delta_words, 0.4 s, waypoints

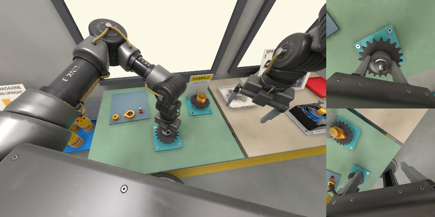R 297 331 238, 0 100 0, 79 0 -61, 110. L 20 535 258, 0 100 0, 86 0 -51, 55. Camera 1436, 0 80 60, 100 0 0

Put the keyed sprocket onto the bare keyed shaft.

R near 1 L down 9 near 1 open 15
